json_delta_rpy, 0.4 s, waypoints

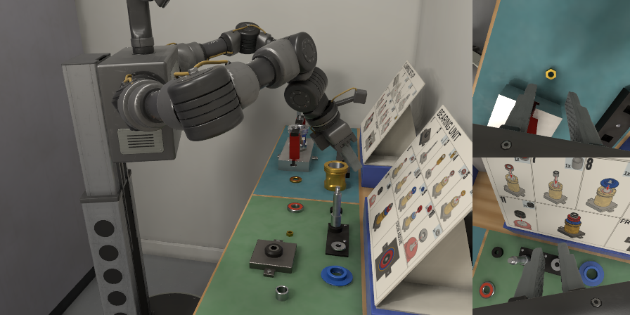R 550 -399 244, 54 8 -84, 14 -99 0, 19. L 610 391 87, 2 1 -100, 100 -9 2, 37. Base. Camera 262 -1233 608, 3 93 -37, 100 -5 -4

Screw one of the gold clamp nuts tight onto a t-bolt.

{"right": {"position": {"x": 0.0, "y": 0.2, "z": 0.0}}, "left": {"position": {"x": 0.9, "y": 2.7, "z": -45.7}, "rotation": {"roll": -0.6, "pitch": 1.2, "yaw": 3.5}}}
